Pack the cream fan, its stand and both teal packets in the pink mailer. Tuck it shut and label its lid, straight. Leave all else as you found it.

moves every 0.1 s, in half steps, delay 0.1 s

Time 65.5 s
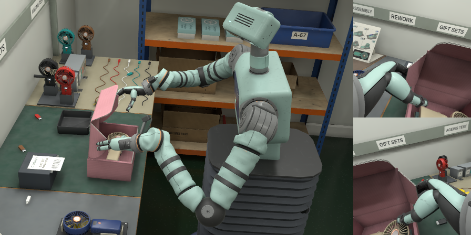C532 R461748660464558427410499544067t513503604i518585605m503581605e548741735 L459748590468558575592501539067t513498606i517419607m503417605e543751515

R475490538513460493500t500508500i500492501m500494500 L472488464487540496500t500493500i500503500m500504500
R470492535512458495500t500508500i500493501m500495500 L467490466489544496500t500495500i500502499
R464490533511456497500t500497499i500502499m500498500 L462492469490544497500t500495500i500500499m500502500e465432478
R463490532509458499500t500495500i500500499m500498500 L461490471492542500500t500503499i501492497m500505500e462454501
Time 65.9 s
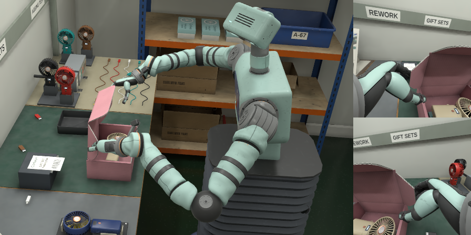C532 R456747667486565426402500518053t513510605i518577607m503575605e543722742 L453747583491565575599500512056t513492606i517426608m503421605e536734506

R466490527506462500500m500499500 L465490477492538500500i501496497
R476490517506470500500i500497500 L475492486494530500500i501498497m500503500
R487492508504480501500t500502500i500499500m500499500 L486494491496520501500
R497496503502488501500t501516499i500491501m500495500 L495494496497512501500t500490500i500499501m500504500
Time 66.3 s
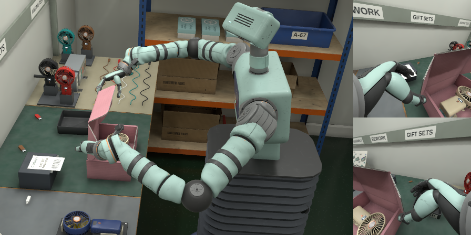C532 R449746672506569428400500492058t513505605i518577606m503574605e537720738 L446746578511569572599500485057t513495605i518425605m503425605e530729509

R502496501t500499500i500499500m500499500 Lt500501500i500501500m500501500
R503496499i500499500m500501500 Lt500502500m500499500
Ri500502499 Lm500498500
hold
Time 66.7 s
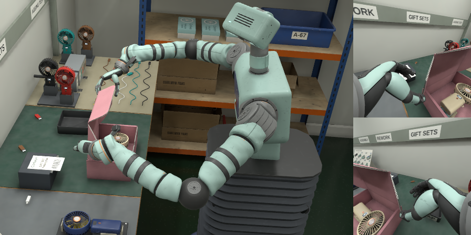C532 R449746672508569428401500489055t513507605i518574606m503573605e536720738 L446746578512569571599500483055t513494605i518426606m503426605e529729510

hold
R483492493505494506500 L482490509496506505500
R464486482510488509500 L462484520493514510500
R457482476511486512500 L458484527489516513500
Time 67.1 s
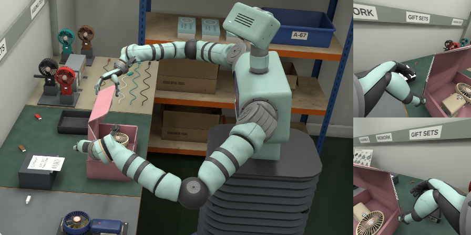C532 R447745671508571430401498486057t512504605i518574605m503574605e532720734 L443745579513571569598502480057t513495605i518426605m503426605e525729514

R463482472511484512500 L465484531489514513500
R482484471509488511500 L483484533493512510500
R501488471506492508500 L501486530495508509500
R517492472 L521490527
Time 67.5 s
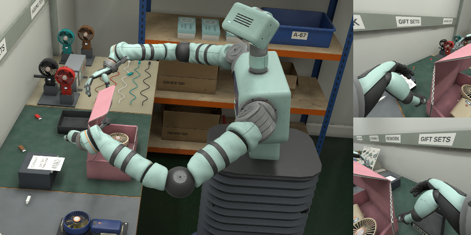C532 R440743665509577436403491476057t512504605i518574605m503574605e526720728 L437743586514576563595508469057t513495605i518426605m503426605e518727520

R528496471 L532496525
R532498472 L533500523
R529500474 L530500524
R524498472t502500500 L525500527
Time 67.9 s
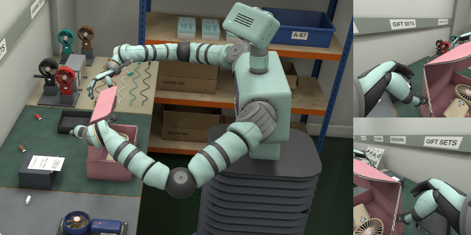C532 R446743659509577437404491475057t511504605i518574605m503574605e528720730 L443743592513577563594510468057t512495605i518426605m503426605e521728518

R518498470 L521498527
R515500473499500502500t503500500 L517498524499500502500
R518502476500500506500 L521500521501500504500t502501500
R524504483501500517500t504501500 L525504514502500515500t503501500
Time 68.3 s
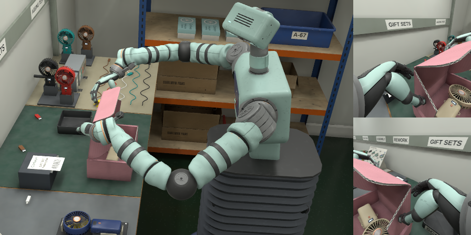C532 R448743654508577437404490475058t511504604i518574605m503574605e528720730 L446743597512577562594511468057t511495605i518426605m503426605e521729518

R530506491500500527500 L529508507502500528500
R533508496501500532500 L534510504501500532500t504500500
R535510496501500532500 L535510501502500532500
R535514496501500532500 L534514500502500532500
